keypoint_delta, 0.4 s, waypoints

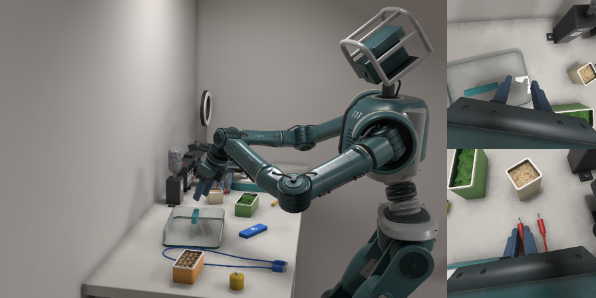R 22 650 1970, -7 81 -58, -99 0 12, 11. L -56 572 1677, -35 91 22, 50 -1 86, 40. Base. Camera 666, 1 25 97, 100 -2 0

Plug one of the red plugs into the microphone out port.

R500447494487500501508500499 L500501499499499502499499502 B500500500
